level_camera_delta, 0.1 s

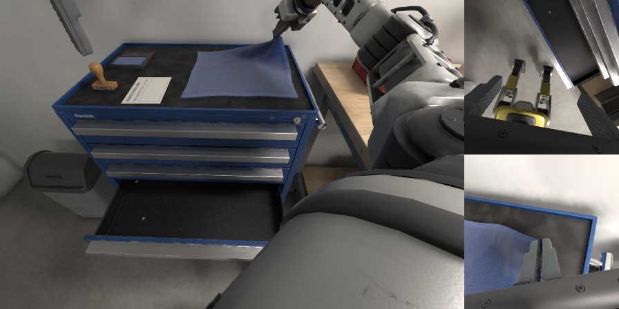R 155 214 761, -33 71 62, 90 5 43, 5. L -185 62 159, 0 100 0, 73 0 68, 110. Camera 1259, 0 74 67, 100 0 0

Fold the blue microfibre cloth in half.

R498480485502481497502 L500500500
